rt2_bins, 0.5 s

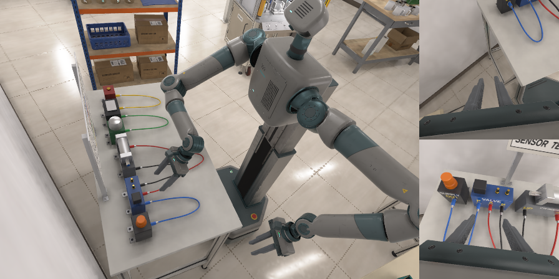R 607 102 133, 52 1 -86, 1 -100 -1, 77. L 333 504 130, 47 -13 -87, -25 -97 0, 30. Base. Camera 771 657 1153, -35 -54 -76, -91 37 16

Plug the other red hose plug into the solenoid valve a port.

0 90 127 152 128 128 128 97 128 128 128 128 128 128 196 128 128 128
